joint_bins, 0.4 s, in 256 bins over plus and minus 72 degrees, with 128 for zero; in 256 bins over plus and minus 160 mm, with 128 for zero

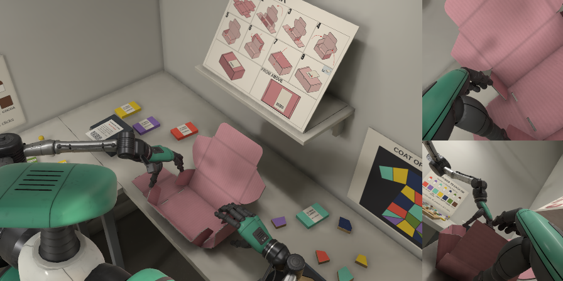R joints 21 31 -9 89 125 -74 -84, 478 -119 898, 11 83 -54, 7 54 84, 92, tips 15 -7 124, 21 100 125, 4 100 126, -12 100 122, -28 100 104. L joints 76 58 -75 113 52 -59 43, 546 159 886, 5 -2 -100, -95 30 -5, 96, tips 13 10 123, 20 -101 125, 4 -102 125, -12 -103 122, -28 -100 105. Torso joints 223. Base. Camera -201 -534 1972, 60 42 -68, 57 -82 0

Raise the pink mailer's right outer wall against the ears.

128 128 128 128 128 128 128 245 128 128 128 128 128 128 128 128 128 128 128 128 128 128 128 128 128 128 128 128 128 128 170 128 124 128 128 139 128 128 140 128 128 139 128 128 139 130 128 128 128 128
